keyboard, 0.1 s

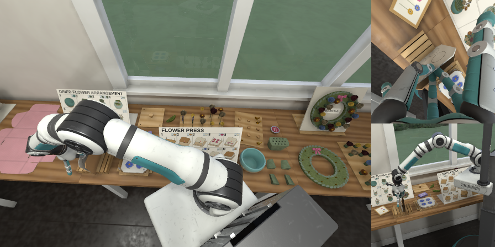R -527 769 363, 1 94 34, 100 0 -3, 1, tips 0 -9 146, 109 -35 133, 6 6 147, -6 5 146, -108 -35 134. Base. Camera 942, 0 82 58, 100 0 0

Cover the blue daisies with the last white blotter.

> a4 r14 s11 e2 j1 index -2 0 2 little 2 1 2
